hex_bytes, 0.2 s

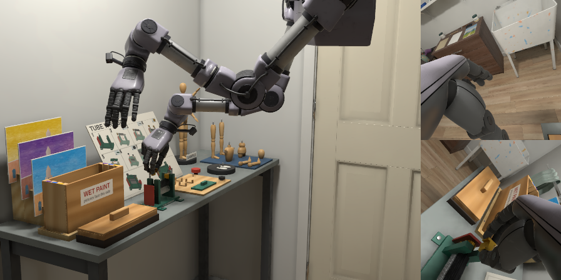R -192 465 1812, -23 97 12, -47 0 -88, 16, tips 15 30 124, 22 61 125, 5 61 125, -12 42 56, -28 39 51. L -242 228 1417, -12 99 1, 11 0 99, 96, tips 15 12 123, 26 -105 124, 5 -106 125, -16 -106 122, -40 -102 103. Base. Camera 601, 0 20 98, 100 0 0

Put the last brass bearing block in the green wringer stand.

80D7F084E844825834FB9800800800800800800800800800800800800800800800800800800800800800000800800800800800800800800800800800800800800800800800800
